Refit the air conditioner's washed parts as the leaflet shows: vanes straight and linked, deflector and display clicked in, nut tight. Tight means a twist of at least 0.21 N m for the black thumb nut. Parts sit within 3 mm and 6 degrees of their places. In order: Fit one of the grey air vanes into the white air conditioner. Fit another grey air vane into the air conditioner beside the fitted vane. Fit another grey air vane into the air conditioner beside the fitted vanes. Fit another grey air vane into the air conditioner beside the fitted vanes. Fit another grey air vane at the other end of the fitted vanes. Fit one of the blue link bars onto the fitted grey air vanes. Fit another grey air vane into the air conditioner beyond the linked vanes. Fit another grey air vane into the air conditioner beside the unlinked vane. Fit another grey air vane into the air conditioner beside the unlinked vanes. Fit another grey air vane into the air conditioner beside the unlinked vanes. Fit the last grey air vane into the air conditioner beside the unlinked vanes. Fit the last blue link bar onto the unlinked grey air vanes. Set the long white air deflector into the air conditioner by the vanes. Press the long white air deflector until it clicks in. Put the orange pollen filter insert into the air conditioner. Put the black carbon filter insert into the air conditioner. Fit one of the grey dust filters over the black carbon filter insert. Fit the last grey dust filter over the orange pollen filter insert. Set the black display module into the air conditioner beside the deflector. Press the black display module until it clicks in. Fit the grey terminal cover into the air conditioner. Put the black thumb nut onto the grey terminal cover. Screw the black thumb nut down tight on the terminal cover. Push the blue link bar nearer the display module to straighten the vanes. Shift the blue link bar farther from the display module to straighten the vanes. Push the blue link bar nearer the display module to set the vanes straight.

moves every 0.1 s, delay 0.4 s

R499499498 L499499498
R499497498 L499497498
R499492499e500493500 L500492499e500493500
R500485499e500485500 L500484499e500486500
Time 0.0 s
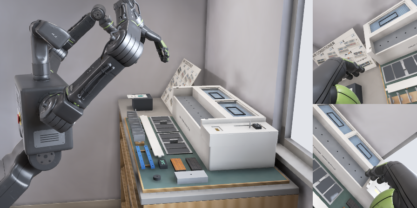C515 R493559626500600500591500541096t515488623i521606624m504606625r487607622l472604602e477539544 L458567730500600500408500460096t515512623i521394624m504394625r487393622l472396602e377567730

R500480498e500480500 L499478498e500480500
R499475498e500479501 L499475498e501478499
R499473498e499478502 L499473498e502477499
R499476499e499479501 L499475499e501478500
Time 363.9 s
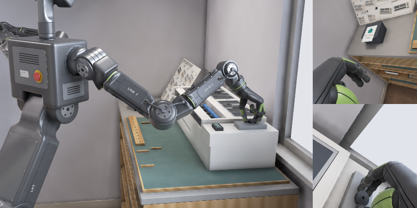C515 R591613607500600501600500502019t513531624i524564625m505564626r491541560l479540554e506600574 L403600743500600501440501420047t515484625i524422626m506422626r490460566l479461559e311545728

R499497499499510500500
R499497499500532500500r500501499
R499497499500549500500m500486494r500502499
R500497499500555500500
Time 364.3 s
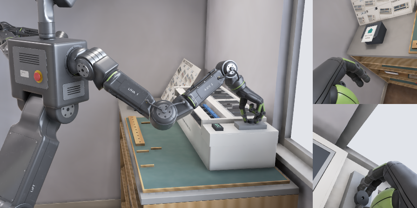C515 R591613607500600502600500500019t514531624i524565625m506564626r490541557l478541552e506600575 L403599742500600501440501420047t515484625i524422626m506422626r490460566l479461559e311545728

R500496498499545500500
R499496498499524499500
Rt511527490i498489496
hold
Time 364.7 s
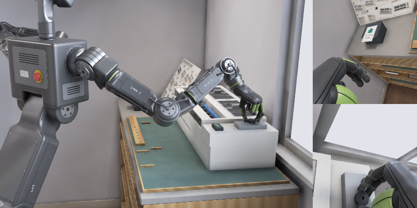C515 R591613607499600502587501451019t513530624i524564625m506564626r490543556l478542551e509599582 L403599742500600501440501420047t515484625i524422626m506422626r490460566l479461559e310545728

hold
R499497497500524500500t513527489
R499497497500543500500
R500496500499531500500t513528489m499491496
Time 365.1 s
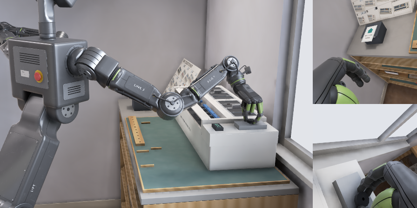C515 R591613607500600501568501427019t510530624i524563625m507564626r490543556l478542551e512597592 L403599742500600501440501420047t515484625i524422626m506422626r490460566l479461559e310545728

hold
R503497499500502499500t515527490i497487496m500495498
R503497499
hold
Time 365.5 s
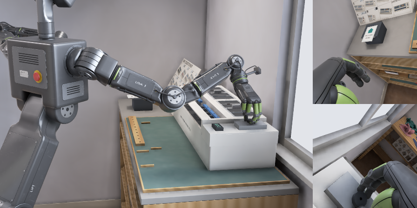C515 R590613607499600501536501407016t510530624i524563625m506559624r490543556l478542551e515592600 L403599742500600501440501420047t515484625i524422626m506422626r490460566l479461559e310545728

Rt513521493i499490497m500497498
R503496500501501499500t504507498i500497499m500499499
R503496500501500499500t500499500i500501500m500501500
R503497500501482499500t500497500i500503500m500503500
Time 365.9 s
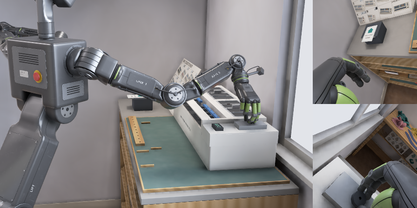C515 R590613607499600500532500405015t510531624i523564625m506558624r490543556l478542551e515590603 L403599742500600501440501420047t515484625i524422626m506422626r490460566l479461559e311545728

R502498500501462500500t502496500i500505500m500505500
R500500501501453500500t505493500i500507500m500510500r500498504l501498502
R498500500501451500500t507494500i500504500m500511501l501497504e487516456
R497499500500451500500t505497500i500502500m500506501r500498507l500499504
R498498500500452500500t502500500l500499503
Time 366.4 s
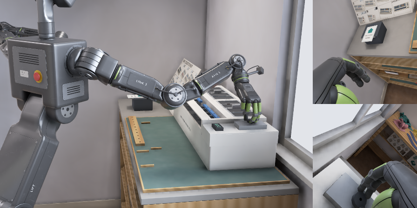C515 R590613607499600500534501406019t508528624i524565625m506560624r490543556l478542551e515591601 L403599742500600501440501420047t515484625i524422626m506422626r490460566l479461559e311545728

R498499501501452500500t500502500
R498499500501451500500r500500502l500500502
R498499500501451500500r500500502l500500502
R499499499501452500500r500500502
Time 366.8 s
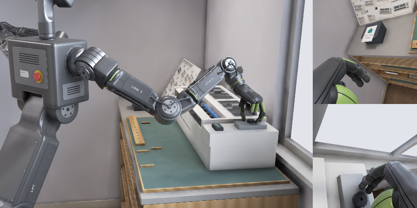C515 R591613606499600501586501449035t514521624i524571625m506571625r490541559l479540554e509599583 L403599742500600501440501420047t515484625i524422626m506422626r490460566l479461559e311545728

R499499499501452500500l500500502
R499499499501453500500t500505500i500495500m500495500r500500501l501500502
R499498499501457500500t500511500i500489500m500489500
R498498499501461500500t500508500i500492500m500493500
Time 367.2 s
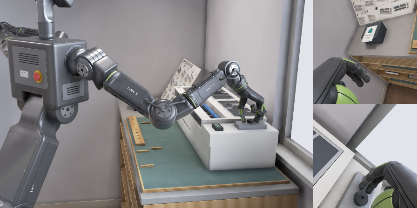C515 R590613607499600500598501519034t515522624i524571625m506571625r490540564l478539557e506598572 L403599742500600501440501420047t515484625i524422626m506422626r490460566l479461559e311545728

Rt501504499i499498499m500500499r500500499l500500499e511487514
R497499500500510500500t501512496i498495497m500497497r500500497l500500498e495515503
R497499500500535500500t501521492i498490496m500492496l500500497
R497498500500548499500m500491496r500500497e483532493
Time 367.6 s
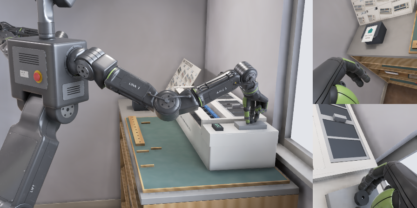C515 R591613606499600500563500578028t515525624i524568625m506568625r490540566l479539559e511589572 L403599742500600501440501420047t515484625i524422626m506422626r490460566l479461559e311545728

R498497500500550499500t505522492i498487496m500487495r500500497l501501498
R500497500500534499500t509520493m499485495l501501498
Rr500500497l501501498
R498497500500503500500t513521493m499488496l500500498
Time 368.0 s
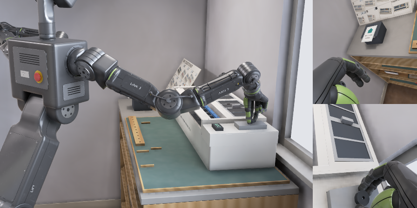C515 R590613607499600501561500579020t513531623i523566625m506566624r490540564l479539557e510592573 L403599742500600501440501420047t515484625i524422626m506422626r490460566l479461559e310545728

Rr500500497l500500498
Rt514522492l500500498
R498497500500503500500
R498498500500521501500t515522492r499501498l500501499
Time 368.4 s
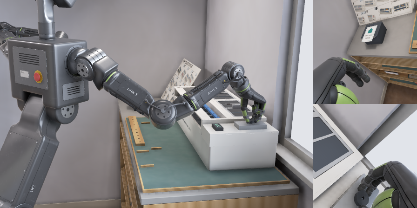C515 R591613607500600501591499541018t508532623i524565625m506565624r491540561l479540555e506599573 L403599742500600501440501420047t515484625i524422626m506422626r490460566l479461559e311545728

R498498500500540500500
R499497499500533499500
Rm499487494r500502499l500501499
R499498498500503500500
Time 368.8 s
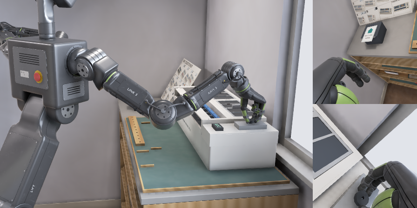C515 R591613607500600501592500540018t509532623i524565625m506565625r491540558l479540552e506599573 L403599742500600501440501420047t515484625i524422626m506422626r490460566l479461559e310545728

hold
R499498499500503500500
R499498500500521500500t510523491i498486496m500491497
R499498501500543501500
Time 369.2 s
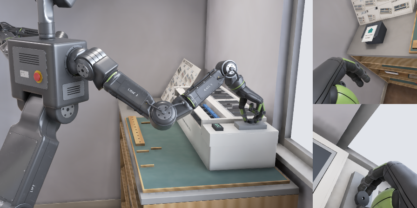C515 R590613607500600501600500501020t512531623i524564625m506566625r490542556l478542551e506601576 L403600743500600501440501420047t515484625i524422626m506422626r490460566l479461559e310545728

R500498501500554500500t510524491m501494498
R501498502499553499500
R501497502499535499500
hold
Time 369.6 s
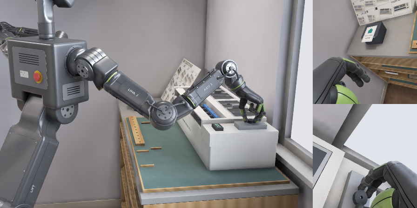C515 R591613606500600501599500488018t514531623i524566625m505562623r490543556l478542551e507601578 L403599742500600501440501420047t515484625i524422626m506422626r490460566l479461559e311545728

Rt516524491
hold
R502498502500503500500
R503498502501521500500t516524490i497486495m499498499
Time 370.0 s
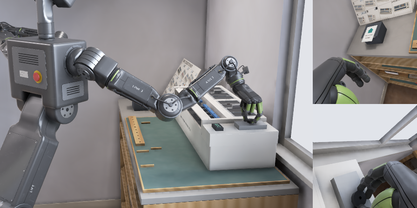C515 R590613606500600501569501428015t510532623i525564625m506560623r490543556l478542551e512598592 L403599742500600501440501420047t515484625i524422626m506422626r490460566l479461559e311545728

R503498502501540500500
R503497502500532499500t518524490
R504497502499513499500
Rt507517494i498489497m501497499
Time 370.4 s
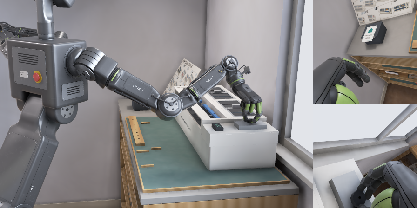C515 R590613606499600500567501425015t510532623i524564625m506559623r490543556l478542551e512597593 L403599742500600501440501420047t515484625i524422626m506422626r490460566l479461559e311545728

R503497501t508521492i498486496m500494498
hold
R502498501501501500500t510513496i499490497m500501500r500500502l500499501
Rt508493502i500500499m501510503r500499504l501499502
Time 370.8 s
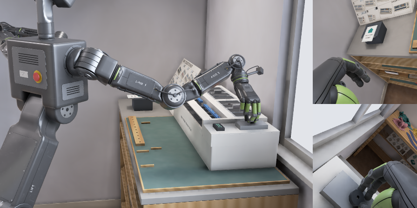C515 R590613606499600500532501405010t510536622i524564625m505557622r490543556l478542551e515591603 L403599743500600501440501420047t515484625i524422626m506422626r490460566l479461559e311545728

R502501502501484500500t507482504i500507500m501516504r500498508l501498507
R501501502501464500500t508480505i500508501m501514504r500499505l500498505
R500503502500453500500t509479505i500507501l500499503
R499503501500451500500t507484502i500503500r500500502l500500502
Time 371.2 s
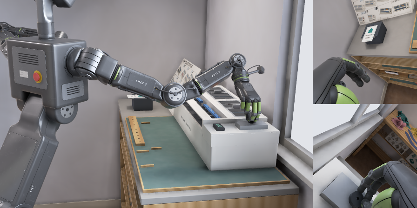C515 R590612606499600501531501405002t508542620i524563625m505554621r490543556l478542551e516590604 L403599742500600501440501420047t515484625i524422626m506422626r490460566l479461559e311545728

R498500499500451500500t501497500m500501500
R497498499500451500500t498503500r500500502e488506461
R497498500501451500500t497505500r500500502l500500501
R498498500501451500500r500499501
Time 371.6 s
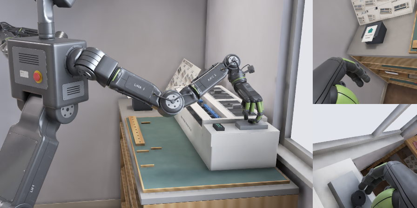C515 R591612607499600501560501420028t514527624i524570626m507570625r490541563l478539557e512597594 L403600743500600501440501420047t515484625i524422626m506422626r490460566l479461559e311545728

R498499500501452500500i500499500
R499499500501452500500
R499499500501451500500
R498498499501452500500t500506500i500495500
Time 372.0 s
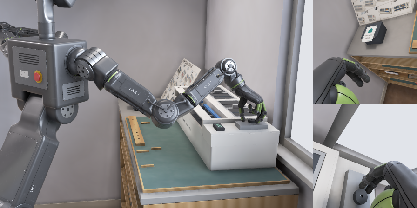C515 R591613607499600500598501481036t516520625i524572625m507571626r490541565l478540558e507600578 L403599742500600501440501420047t515484625i524422626m506422626r490460566l479461559e310545728

R498498499501455499500t500505499m500498499
R498498499501459499500t501510498i500496499m500494498r500500499l501500499
R498498499501477500500t502516495i499493498m499490497r500500497l501500498e511485514
R498497500500511500500t502522492i498490497m499487496l501500497e496514505
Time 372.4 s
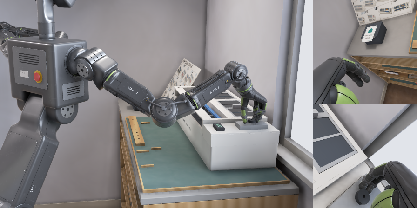C515 R591613607499600500581501558034t515522625i524571625m507572626r490540566l478540559e508596572 L403599742500600501440501420047t515484625i524422626m506422626r490460566l479461559e311545728

R497498501500537500500r500500497
R498498500500549499500t502520493i499490497m500486495r500500497l500500498
R499498499500550499500t505519493r500500497l500500498e486526501
R500497498500533499500t508519493m499483494r500500497l500501498
